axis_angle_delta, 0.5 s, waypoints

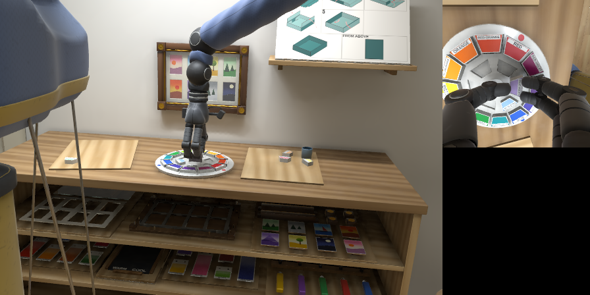R 579 -335 845, -6 0 -100, -99 10 6, 16, tips 0 -21 159, 15 18 160, -15 18 161. Base. Camera -689 -570 1263, 95 12 -29, 13 -99 3

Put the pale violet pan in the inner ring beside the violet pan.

position: -0.4 1.1 -0.6; rotation: 0.08 0.00 1.00 5.6; gripper: 0.2; thumb: 0.0 0.6 -0.3; index: 0.0 -0.5 -0.2; middle: 0.0 -0.6 -0.2
base: 0.0 0.0 0.0
